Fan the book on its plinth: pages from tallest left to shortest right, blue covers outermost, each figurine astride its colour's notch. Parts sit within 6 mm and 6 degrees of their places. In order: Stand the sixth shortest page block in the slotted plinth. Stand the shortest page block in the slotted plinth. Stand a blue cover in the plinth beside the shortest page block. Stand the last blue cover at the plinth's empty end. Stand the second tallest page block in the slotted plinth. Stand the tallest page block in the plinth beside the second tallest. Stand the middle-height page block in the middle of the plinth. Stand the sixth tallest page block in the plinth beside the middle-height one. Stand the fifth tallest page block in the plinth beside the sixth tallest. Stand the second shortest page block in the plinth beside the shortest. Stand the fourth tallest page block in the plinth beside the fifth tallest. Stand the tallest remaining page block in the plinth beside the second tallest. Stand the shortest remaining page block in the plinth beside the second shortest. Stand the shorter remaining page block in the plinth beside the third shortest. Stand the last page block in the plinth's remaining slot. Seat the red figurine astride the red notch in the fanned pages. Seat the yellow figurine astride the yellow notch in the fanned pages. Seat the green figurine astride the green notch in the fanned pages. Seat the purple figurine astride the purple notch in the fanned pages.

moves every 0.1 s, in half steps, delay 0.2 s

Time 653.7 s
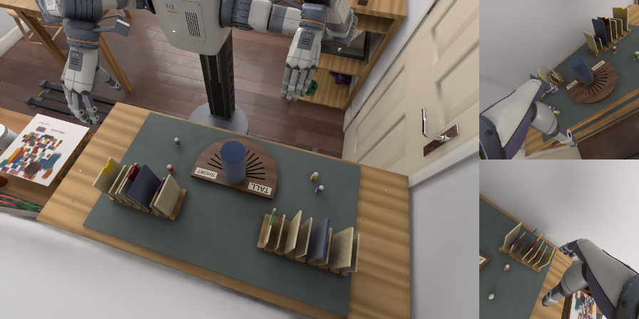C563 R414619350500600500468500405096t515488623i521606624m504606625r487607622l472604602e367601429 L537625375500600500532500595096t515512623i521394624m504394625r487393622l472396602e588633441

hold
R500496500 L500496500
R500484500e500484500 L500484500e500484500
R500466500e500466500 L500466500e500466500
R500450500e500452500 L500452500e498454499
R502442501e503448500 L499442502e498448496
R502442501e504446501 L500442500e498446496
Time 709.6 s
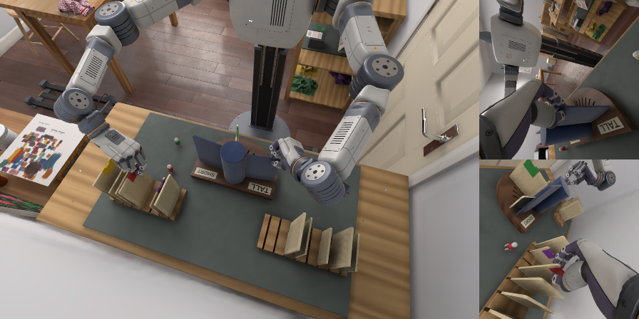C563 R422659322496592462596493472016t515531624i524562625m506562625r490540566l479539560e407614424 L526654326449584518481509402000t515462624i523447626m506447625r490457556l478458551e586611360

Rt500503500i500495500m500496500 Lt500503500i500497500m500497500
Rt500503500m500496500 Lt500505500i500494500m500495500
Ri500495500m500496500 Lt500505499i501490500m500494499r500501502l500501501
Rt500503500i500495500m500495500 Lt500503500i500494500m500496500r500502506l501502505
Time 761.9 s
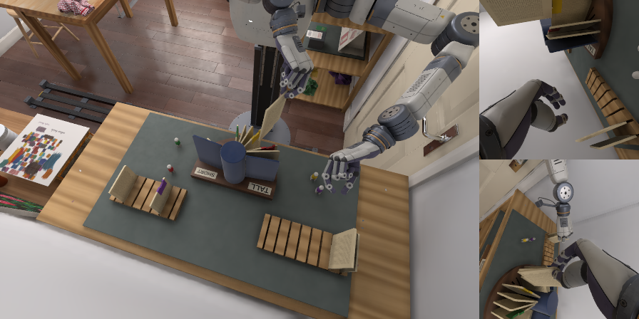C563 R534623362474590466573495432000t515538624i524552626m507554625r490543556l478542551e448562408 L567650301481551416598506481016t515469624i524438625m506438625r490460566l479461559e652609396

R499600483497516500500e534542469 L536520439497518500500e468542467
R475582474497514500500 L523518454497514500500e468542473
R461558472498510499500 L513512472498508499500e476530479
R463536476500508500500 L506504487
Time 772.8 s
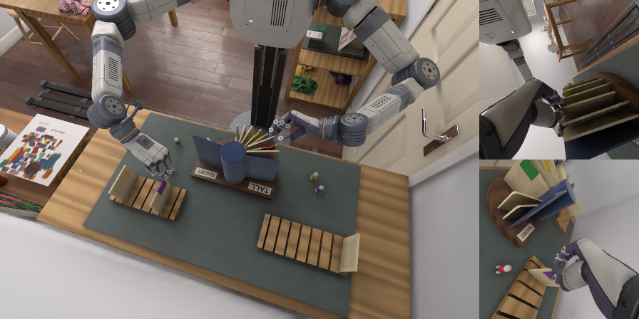C563 R439665322495592462596494472016t515531624i524562626m506562625r490540566l479539559e408608423 L527656347417545468538504407000t515461624i524446625m506446625r490457556l478458551e639638389

hold
hold
hold
L498500499
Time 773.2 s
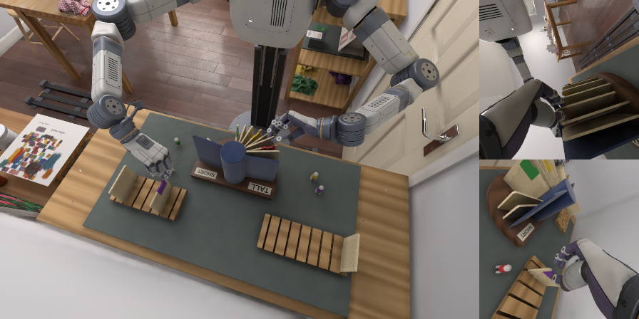C563 R439665322495592462596494472016t515531624i524562626m506562625r490540566l479539559e408608423 L527656347418547468538504408000t515461624i524446625m506446625r490457556l478458551e637637387

hold
R501502498
R502520491 L500506500
R501540483500500503500 L500512500500500503500
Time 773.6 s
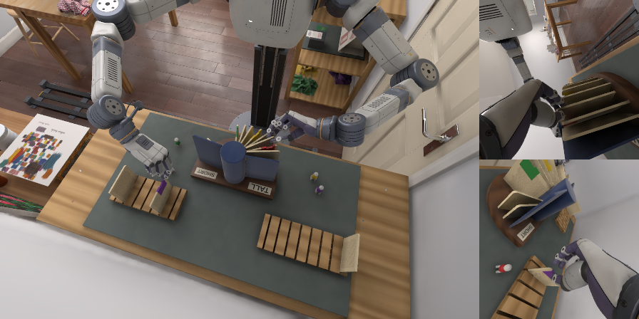C563 R439665322495592462596494472016t515531624i524562626m506562625r490540566l479539559e408608423 L526656346418547468538504408000t515461624i524446625m506446625r490457556l478458551e637637387

R500546482 L500516500
R500534484 L501512498499500502500
R500518494
hold
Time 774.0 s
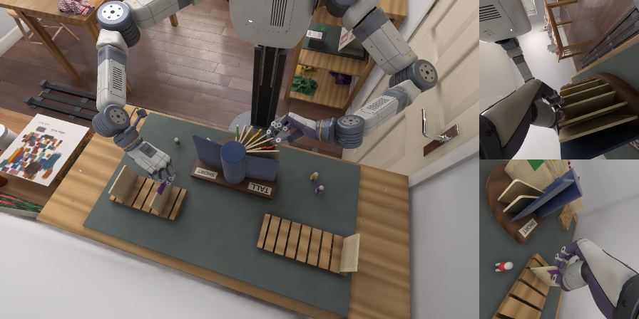C563 R439672319494592462596495472016t515531624i524562626m506562625r490540566l479539559e410612420 L526659346417546469538505408000t515461624i524446625m506446625r490457556l478458551e637638388

L499500502
Rt500506500i500494500m500495500 Lt502486496i498509497m500506498
Lt501495499i499503499m500502499
Ri500494500m500495500 Lt500501500i500499500m500499500
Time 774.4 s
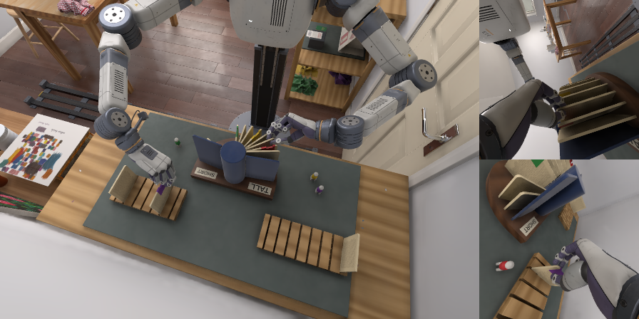C563 R439673318494592462596495472016t515531624i524562626m506562625r490540566l479539559e411613419 L526659347417546468538504407000t515461624i524446625m506446625r490457556l478458551e637639388

R500500500t500505500i500493500m500495500 Lt500503500i500497500m500497500
Rt500505500i500494500m500495500 Lt500505500i500495500m500495500
Rt500503500i499496499m500495500 Lt500505500i500493500m500495500r500502503l500502503
Rt500504498i499495498m500499499 Lt500503500i500495500r500503504l500501504
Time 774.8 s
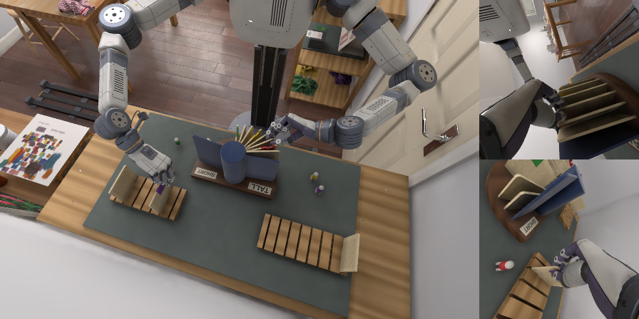C563 R439673318494592462596495472003t515537625i524555627m506556626r490540566l479539559e411613419 L526659346417546468538504407004t515464625i524444626m506444625r490457556l478458551e637639388

Rt501512495i498493497m499497497r500500498l500500498 Li500498500r500502507l500501504
Rt502519493i498490496m499494496r500500497 Ll500501502
Rt502520492i497489496m499493496l501500497 Lr500501503l501502504
R500498500t502519493r500500497 L502498501r500500502l501501504
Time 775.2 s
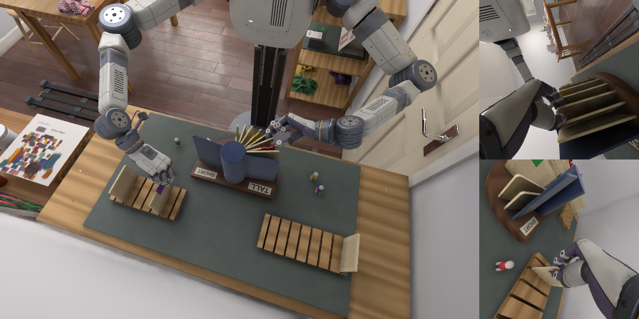C563 R439674318494592462596495472001t515538624i524553626m506554625r490540565l479539559e411613419 L526659346417546468538504407013t515467625i524439626m506439625r490460561l478459555e637639388

R500492500t502518493r500500497l501501497 L509496502r500500502l501501504
R500482500m500493497 L518490507r500500502
R500470500r500500497l500500498 L529484512r500500502
R500460503l500500498 L542480512500498500500t500501500i500499500m500498500
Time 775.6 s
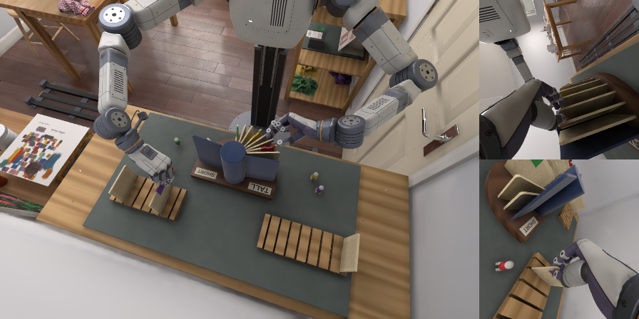C563 R439673318494592462596495472000t515539624i525553626m506554625r490540561l479540555e411613419 L527659347417546468538504407013t515467625i523439626m506439625r490460565l479461559e637638388

R502448513500496500500r500501497l500500498e489468509 L556482495500488500500
R506440526500490500500e482460519 L567486470500478500500m500499500
R511434546500484500500r500501498l500501498 L571496447501472498500
R517436567500480500500 L572504430500470497500
